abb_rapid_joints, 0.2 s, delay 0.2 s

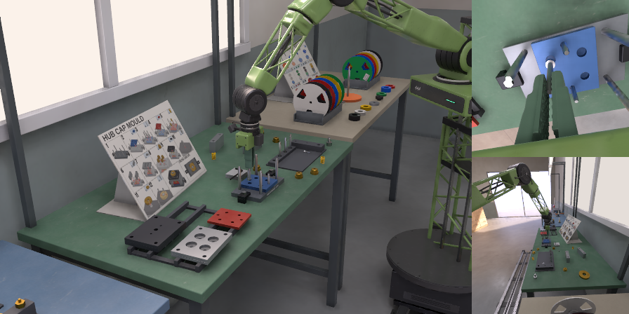R joints -11 62 81 0 37 57, 992 177 83, 0 0 -100, -72 -69 0, 7. Torso joints 816. Base. Camera 1512 1757 788, -27 -89 -37, -96 29 -2
MoveAbsJ [-10.8,61.9,80.5,-0.2,37.5,57.4], vmax, fine, tool0;
g_MoveTo 6.7;
Set_torso [815.6];
Set_base [0.0,0.0,0.0];

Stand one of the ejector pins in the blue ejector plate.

MoveAbsJ [-10.8,62.5,80.4,-0.2,37.0,57.4], vmax, fine, tool0;
g_MoveTo 0.0;
Set_base [-0.1,-0.1,0.0];
